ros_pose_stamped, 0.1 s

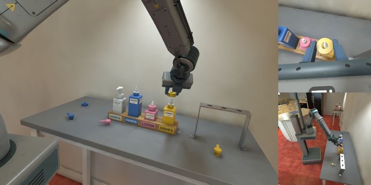R 535 -436 196, 73 4 -69, 5 -100 0, 37. Base. Camera -173 -338 367, 96 7 -26, 9 -99 8
pose: {position: {x: 0.5348, y: -0.4357, z: 0.1959}, orientation: {x: -0.918, y: -0.020, z: -0.396, w: 0.011}}
gripper: {position: 0.0366}
base: {forward: 0.0000, left: 0.0000, turn_left: 0.000}

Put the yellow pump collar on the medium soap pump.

pose: {position: {x: 0.5134, y: -0.4474, z: 0.1897}, orientation: {x: -0.916, y: -0.047, z: -0.398, w: 0.025}}
gripper: {position: 0.0287}
